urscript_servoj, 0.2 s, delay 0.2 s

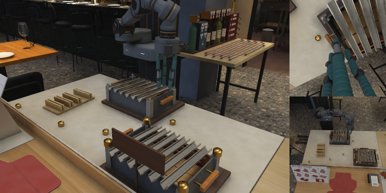R joints -5 -64 53 49 -30 91 30, 409 467 155, 5 1 -100, 21 -98 0, 38. Torso joints 724. Base. Camera 1200 1071 544, -67 -61 -41, -67 74 0
servoj([-0.0797, -1.1185, 0.9301, 0.8558, -0.5190, 1.5862, 0.5247])
rq_move(179)
set_torso([0.724])
set_base([0.000, 0.000, 0.0000])

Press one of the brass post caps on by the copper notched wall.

servoj([-0.5061, -0.6118, 1.1242, 0.5964, -0.5558, 1.6660, 0.1338])
